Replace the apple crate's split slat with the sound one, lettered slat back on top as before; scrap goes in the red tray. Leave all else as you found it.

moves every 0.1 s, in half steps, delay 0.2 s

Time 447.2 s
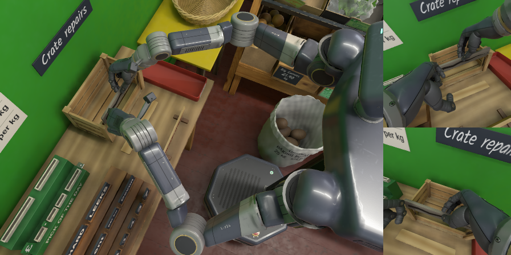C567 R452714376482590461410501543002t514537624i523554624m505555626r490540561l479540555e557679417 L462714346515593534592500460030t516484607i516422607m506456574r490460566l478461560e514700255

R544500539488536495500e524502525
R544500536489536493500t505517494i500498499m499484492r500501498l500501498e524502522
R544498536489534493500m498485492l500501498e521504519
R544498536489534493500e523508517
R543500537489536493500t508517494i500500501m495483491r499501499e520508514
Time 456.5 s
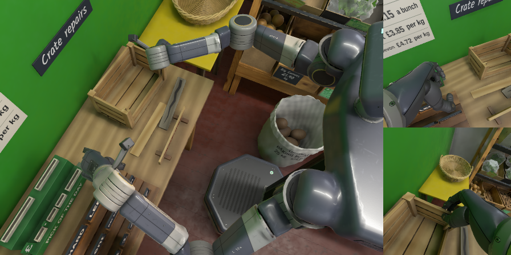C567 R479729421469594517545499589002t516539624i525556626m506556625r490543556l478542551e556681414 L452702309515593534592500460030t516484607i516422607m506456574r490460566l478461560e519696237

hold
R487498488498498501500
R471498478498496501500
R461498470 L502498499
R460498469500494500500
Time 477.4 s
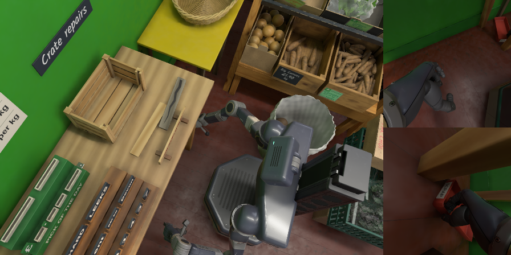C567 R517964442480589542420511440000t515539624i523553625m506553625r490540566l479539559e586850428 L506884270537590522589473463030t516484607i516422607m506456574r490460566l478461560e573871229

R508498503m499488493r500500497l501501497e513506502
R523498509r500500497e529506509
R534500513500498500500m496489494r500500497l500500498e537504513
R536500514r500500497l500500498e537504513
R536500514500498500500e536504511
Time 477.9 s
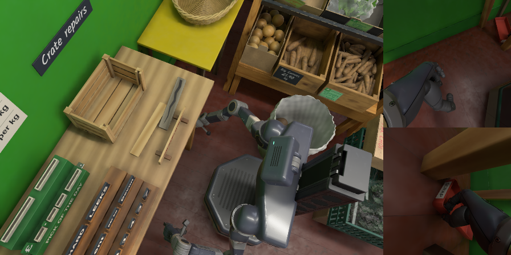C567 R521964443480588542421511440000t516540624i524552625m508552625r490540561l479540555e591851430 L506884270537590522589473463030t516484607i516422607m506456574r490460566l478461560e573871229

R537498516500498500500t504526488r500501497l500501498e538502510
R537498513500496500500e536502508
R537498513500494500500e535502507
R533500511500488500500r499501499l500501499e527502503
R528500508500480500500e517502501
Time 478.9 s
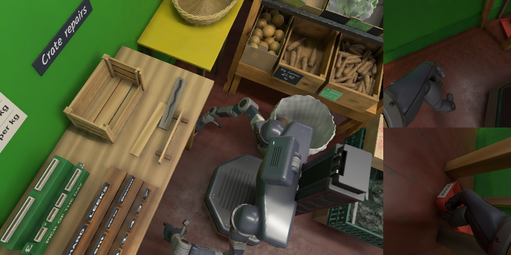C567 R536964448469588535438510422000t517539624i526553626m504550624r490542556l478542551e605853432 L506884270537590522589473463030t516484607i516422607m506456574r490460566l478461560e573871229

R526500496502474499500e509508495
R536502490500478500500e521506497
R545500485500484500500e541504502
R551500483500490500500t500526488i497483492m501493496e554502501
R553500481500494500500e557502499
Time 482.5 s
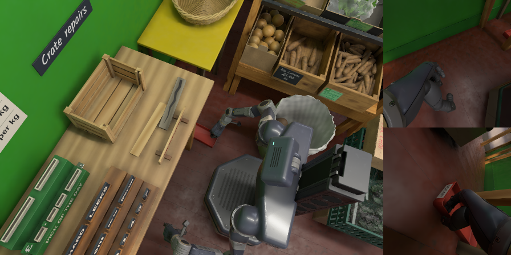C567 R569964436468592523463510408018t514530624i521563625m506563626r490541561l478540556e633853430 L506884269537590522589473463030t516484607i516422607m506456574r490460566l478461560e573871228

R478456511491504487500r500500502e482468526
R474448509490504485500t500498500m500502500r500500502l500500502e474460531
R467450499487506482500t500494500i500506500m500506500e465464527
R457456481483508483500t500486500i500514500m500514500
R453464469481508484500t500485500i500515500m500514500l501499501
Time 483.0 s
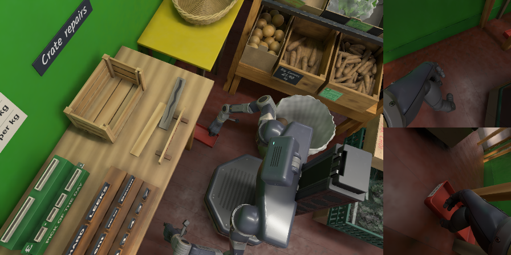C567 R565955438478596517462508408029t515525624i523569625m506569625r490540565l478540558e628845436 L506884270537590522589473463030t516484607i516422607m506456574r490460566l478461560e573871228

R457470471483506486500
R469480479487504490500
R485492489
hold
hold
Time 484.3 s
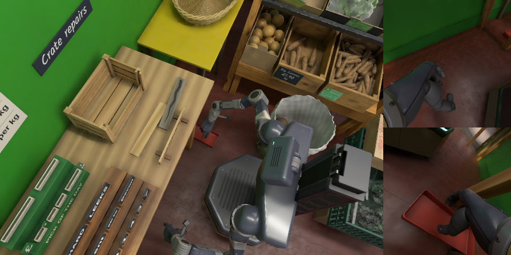C567 R555948431491600504457499410060t515509624i523584625m506584626r490540566l479539560e617841439 L506884269537590522589473463030t516484607i516422607m506456574r490460566l478461560e573871228

Rt500490500i500513498m500507499r500500503l500500501
Rt500474496i499528492m499520496r498507526l501499512
Rt500462488i498538485m498536489r496539547l497517538
Rt499468485m498536485r496573540l493558541
Rt498479486i499520488m499524488r499584512l488582515
Rt500490491m499513492l491569489
Rt501496495l498532482
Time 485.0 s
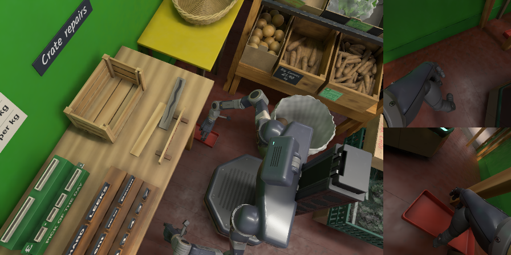C567 R555948431491600504457499410096t515470613i522624612m504622614r488590616l474571605e617841439 L506884269537590522589473463030t516484607i516422607m506456574r490460566l478461560e573871228

Rr501507496l502509491
R494500502500502500500t500505505i499492507m500492507r500493507l504497503
R484504509501504502500t500512510i499488510m500488510r500489510l502498502
R476508515503504503500i500488509r500489509l501496504
R473510518501504504500t500507505l501496504
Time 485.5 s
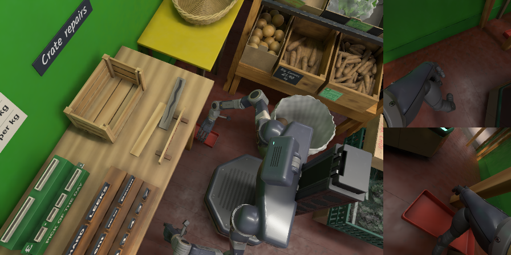C567 R554948431491600504456499410096t515466609i521627610m504626612r487627608l471620589e616842439 L506884269537590522589473463030t516484607i516422607m506456574r490460566l478461560e573871228

R475512516501504504500t500499499
R476516512503502503500
R477524510t500499499l500499501
R478530505501502502500t500501501
R484534503i500501500
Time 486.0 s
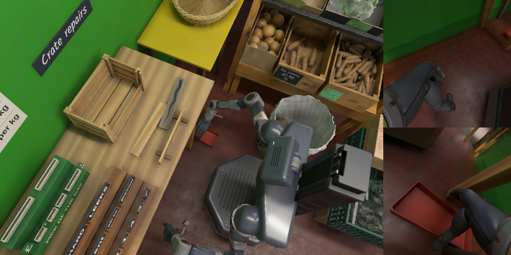C567 R547952435488599506454500411096t515473614i521617617m504618619r488619615l472615594e609847436 L506884269537590522589473463030t516484607i516422607m506456574r490460566l478461560e573871228

R490534501t500503501i500498501m500499500
R496536501t500501500i499500500m500500499
R498536501t500501501
R500528500i500501500m500501500
hold
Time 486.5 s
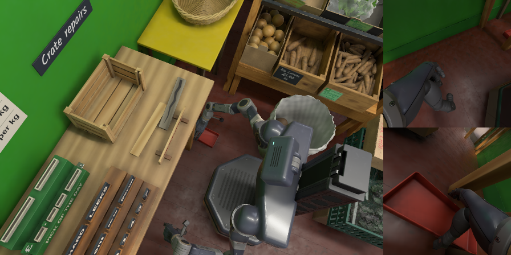C567 R544962436488599506453499412096t515476616i521617617m504617618r488619615l472615594e601856429 L506884269537590522589473463030t516484607i516422607m506456574r490460566l478461560e573871228

hold
R500498500
hold
R500500500t500503501i500497502m500497502r500497502l500498502
R500504500t500504502m500498501
R500506500t500501501i500497502m500497502l500498502
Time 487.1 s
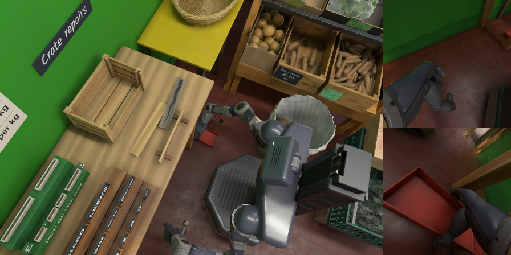C567 R544964436488599506453500412096t515476617i521617617m504618619r488619615l472615594e600857428 L506884269537590522589473463030t516484607i516422607m506456574r490460566l478461560e573871228

Rt500509505i500490506m500490506r500490505l500491507
Rt500510505i500493504m500488505r500487505l500489507
Rt500504502i500498500m500487504r500488504l500491506
Rt501507502i499486506m500498500l500495503
Rt501510503r500498501
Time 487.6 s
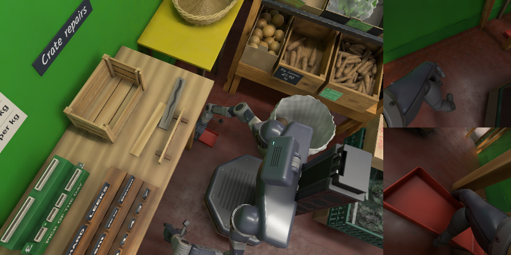C567 R543965436488599506453499412096t514478619i522616620m504606625r488606621l472604602e599858427 L506884269537590522589473463030t516484607i516422607m506456574r490460566l478461560e573871228

Rm500503500
Rm500501500r500498501
hold
hold
R503492500t500507502i500487505m500499500
R503478500t500509502i500486505
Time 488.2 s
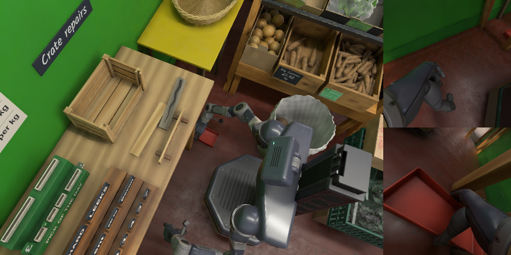C567 R543965436488599506453499412096t515482620i521614621m504607625r488605622l472601604e599858427 L506884269537590522589473463030t516484607i516422607m506456574r490460566l478461560e573871228

R504464499500498500500
R506456495500496500500t500510503i499485506m500498501
R511452491500494500500t499511503i498484506
R512452490500492500500
R508470493t498514504i500488504m500495501r500495501l500498501
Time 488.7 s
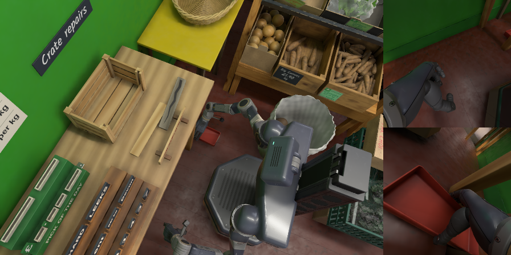C567 R545957435488599506455500411096t516483620i522612622m504605625r488604622l472601604e607850434 L506884269537590522589473463030t516484607i516422607m506456574r490460566l478461560e573871228

Rt498515503i500487504m500494501
Rt498517504
Rt498518504i500487504r501495501
hold
Rt497520504i500485505m500493501r501494501
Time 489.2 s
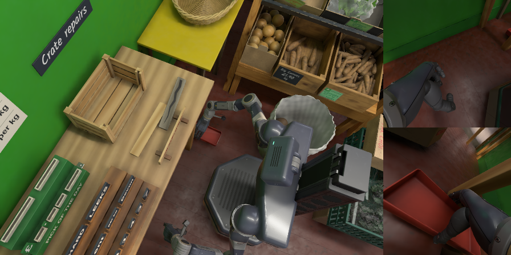C567 R546952434488599505458500409096t516485621i521609623m504606625r487605621l472599605e609847436 L506884269537590522589473463030t516484607i516422607m506456574r490460566l478461560e573871228

R506504498
R516516494501500502500t497522504i500484505m501492501r501493502
R522526492t498524504
R525532489t498525504i499483505
R520530493t498526504m500491501
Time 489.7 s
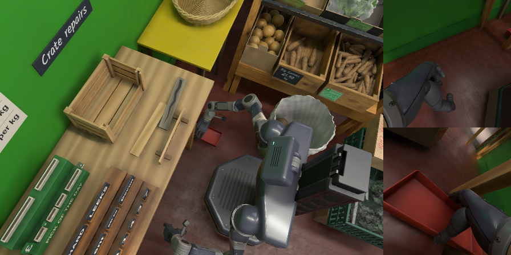C567 R548955433487599505458500409096t515484621i521609623m504605626r488606621l472599605e611850435 L506884269537590522589473463030t516484607i516422607m506456574r490460566l478461560e573871228

R513524494
R505520496
R502520499
R501518502t499512503i500491504m500494501r500496501
Rt500499500i500499501m500499501r500499500
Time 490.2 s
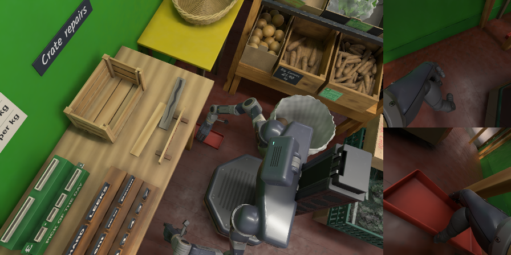C567 R552962431487599505458499409096t515486622i521610622m504607625r488607621l472599605e610854431 L506884269537590522589473463030t516484607i516422607m506456574r490460566l478461560e573871228

Rt500498499i501500500m500501500r500501500l500502499
Rt500497498i500501499m500502499r500502499l500503498
Rt499496497i500502498m500503497r500504498l500505497
Rt499498498i500502498m500503497
Rt500500499i501503498
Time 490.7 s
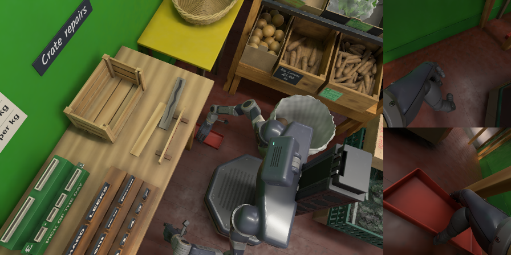C567 R552963431487599504458498409096t516481620i521614621m504609625r488609621l472601604e609856430 L506884269537590522589473463030t516484607i516422607m506456574r490460566l478461560e573871228

Rt501501500i501503497
R497504503502502496500t500501500i501504496m500501500
R492506507497502490500
R487508506494500487500i501501497
R485508507494498487500t500501501i500499500m500502499r500502499l500502499
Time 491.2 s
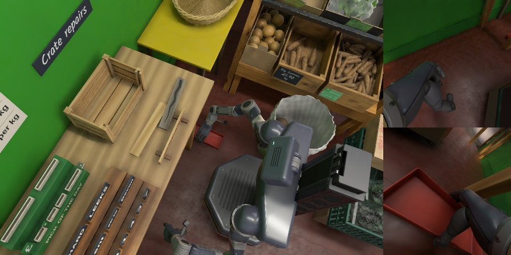C567 R551965432489599505457500410096t516480618i521616619m504611622r488612619l472604602e606856430 L506884269537590522589473463030t516484607i516422607m506456574r490460566l478461560e573871228

R490506503495500488500t500501501i500498502l500503498
Rt499499499i500497502l500505496
Rt499503501i500500499m500498501r500497502l500500499
R500500500t499507502i500499500m500497501
hold
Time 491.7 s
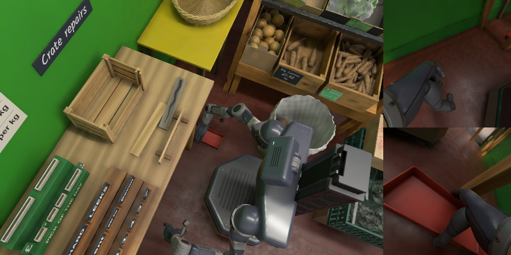C567 R549966433499600501457500410096t515480618i521615619m504613621r488613618l472609599e596858425 L506884269537590522589473463030t516484607i516422607m506456574r490460566l478461560e573871228

Rl500499501
Rm500499500r500498501
Ri500498501r500497501
hold
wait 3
R500494500
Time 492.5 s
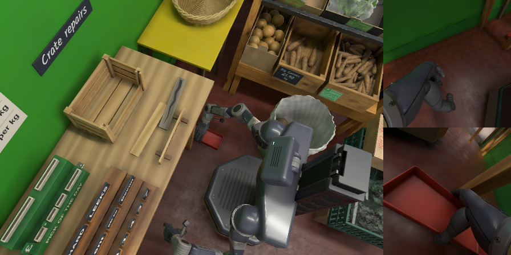C567 R549966433499600501457500410096t516486620i521615619m504610622r487610620l472608599e596858425 L506884269537590522589473463030t516484607i516422607m506456574r490460566l478461560e573871228

R502486499
R500480500t498501501m500499501l500499501
R500480500t500503502
R500480500t500504502i500498501m500498501
R500478500t501507502i500497501m500497501r500498501
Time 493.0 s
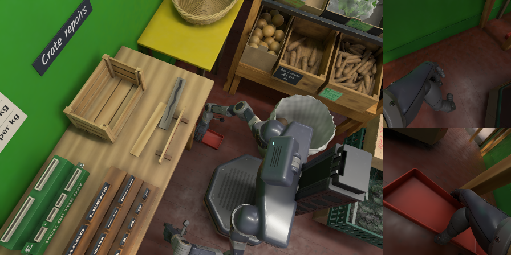C567 R549963433499600501457500410096t514486621i521613619m504610623r487609621l472607600e599855429 L506884269537590522589473463030t516484607i516422607m506456574r490460566l478461560e573871228

R502468499500498500500t500508502i500496502m500496501
R502460496t500508502i500496502m500495502r500497501
R503456497500496500500t499509502i500496502m500494501r500496501
R505458496t499511503i500495502m500494502
R503474497t499513503i500495502m501493502
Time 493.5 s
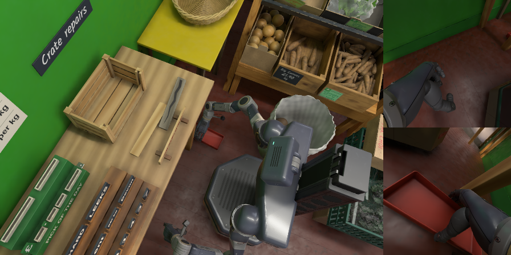C567 R550954432499600501459500409096t516488622i521610621m504609624r487608621l472607600e605848435 L506884269537590522589473463030t516484607i516422607m506456574r490460566l478461560e573871228

Rt498515503i500494502
R500498500t498516503m501493501
Rt499518503i500493502m500492501r501496501
Rt499519503m500491501
Rt499526505i500487505m500486501
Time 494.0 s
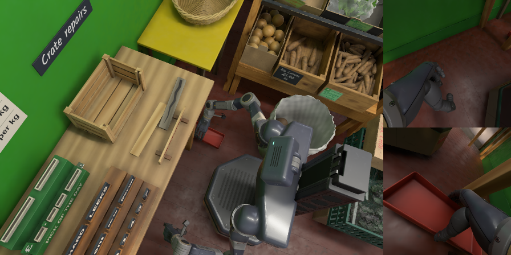C567 R550951432499600501460500409096t515489623i521609621m504608625r487608621l472607600e607846436 L506884269537590522589473463030t516484607i516422607m506456574r490460566l478461560e573871228

R500506500t499527505i499486506r500495501
R500524500
R499534498t499530504m501486501l500499501
R500534500t499531505r501494502
R500528500t499533505i500487504
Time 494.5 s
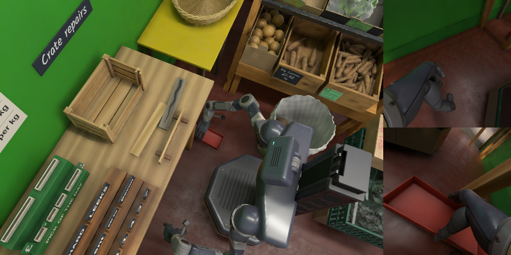C567 R550956432499600500459500409096t515488623i521607624m503607625r487607621l472607600e604850434 L506884269537590522589473463030t516484607i516422607m506456574r490460566l478461560e573871228

R502522499t499534505m501486501l500498502
R502518499t499531504i500488503m500486501r500498500
R502524499t498525504i500491503m500488501r499499500
R502528499t500522504i500490503m500489501l500501499
R502534499
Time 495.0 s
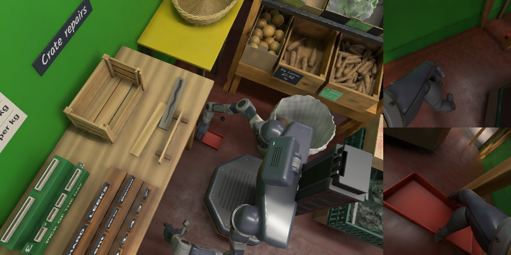C567 R550960432498600499459498409096t515488623i521607623m504607624r488605622l472604602e601854430 L506884269537590522589473463030t516484607i516422607m506456574r490460566l478461560e573871229

R502534499t500525505i500488503r500497501l500502499
Rt500528506m500489502
Rt500530506i499486504
Rt499532506l500498501
hold
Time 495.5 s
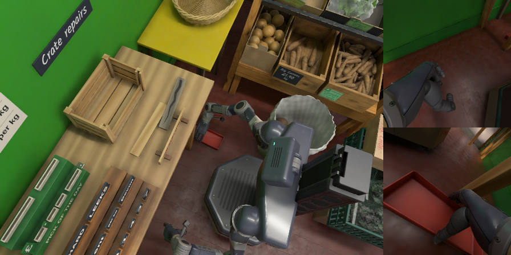C567 R549961432498600499459499409096t516484622i521609623m504605625r487605622l472606601e599855429 L506884269537590522589473463030t516484607i516422607m506456574r490460566l478461560e573871229

Rt499534506i499484504m500488501r500497501
Rt499535506l500501500
R506524500t499532506i499485504m500489501
Rt499528506i500487504m500490501r500498500l500501499
Rt499525506i500489504m500491501
Rt499524505i500490503r500499500
R506522500t499522506m500492501r500498500l500501499
Ri499491503
Rt499520505
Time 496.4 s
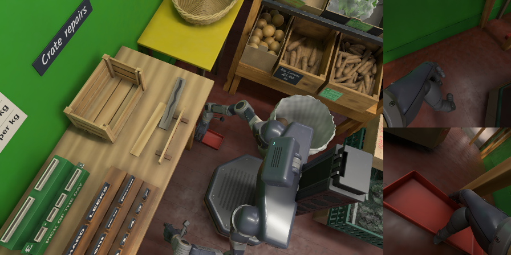C567 R549962432498600500459499409096t516484622i521609623m504605625r487605621l472606601e599855429 L506884269537590522589473463030t516484607i516422607m506456574r490460566l478461560e573871228

Rm500492501r500497501
Rt499520505i500491503
R506516500t499528506i500487504m500490501r500496501
R506506500t500537506i500483505m500488501l500500501
R506502500t500538506i500482505r500496501
Rm500487501r501495501
Rl500498502
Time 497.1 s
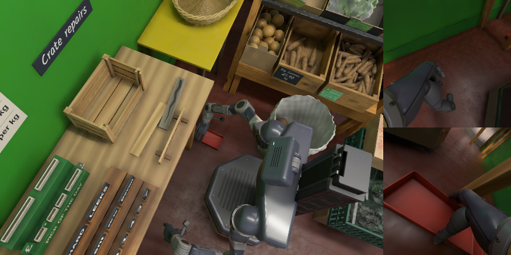C567 R549961432498600500459499409096t516484622i521609623m504605625r487605621l472607601e600854430 L506884269537590522589473463030t516484607i516422607m506456574r490460566l478461560e573871228

hold
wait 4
R501496502
R503486500
R501478502
R501474502501498502500
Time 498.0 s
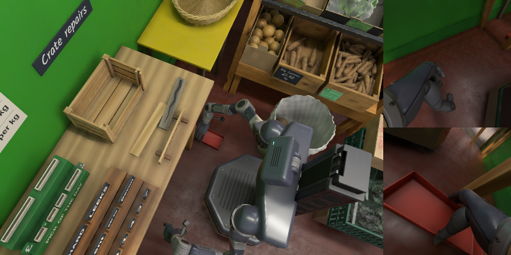C567 R550960432499600500459500409096t516483621i521607624m504604625r488604622l472605602e602853431 L506884270537590522589473463030t516484607i516422607m506456574r490460566l478461560e573871228

R500468500i499486504m501489501r500496501l500501500
R499462498500498500500
R500458497500496500500
R500460497l500498501e510466521
R502474499
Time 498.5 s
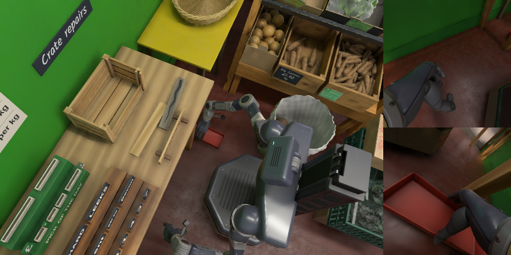C567 R550951432498600501462500408096t516484622i521607624m504604625r487604622l472604602e606846436 L506884269537590522589473463030t516484607i516422607m506456574r490460566l478461560e573871228

R500490500l500498501
Ri500486504l500497501
hold
hold
hold
